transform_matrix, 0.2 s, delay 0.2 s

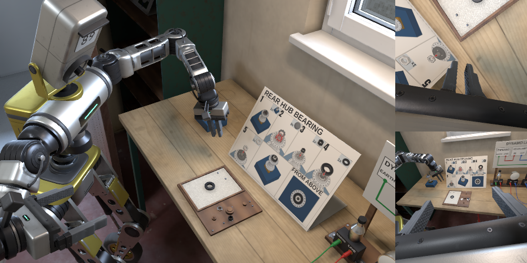R 321 -373 441, 47 84 -26, 88 -46 10, 110. L 438 243 145, 24 -1 -97, -97 7 -24, 15. Base. Camera 664 -742 1019, -22 73 -65, 96 29 0
right matrix: 0.034 0.880 0.473 0.321 0.279 -0.463 0.841 -0.373 0.960 0.103 -0.262 0.441; gripper: 0.110
left matrix: -0.070 -0.968 0.241 0.438 -0.998 0.069 -0.011 0.243 -0.006 -0.241 -0.970 0.145; gripper: 0.015
base: 0.000 0.000 0.000

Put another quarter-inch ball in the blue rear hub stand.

right matrix: 0.034 0.881 0.473 0.321 0.279 -0.462 0.842 -0.373 0.960 0.103 -0.261 0.441
left matrix: -0.058 -0.972 0.226 0.475 -0.995 0.037 -0.093 0.148 0.082 -0.230 -0.970 0.124
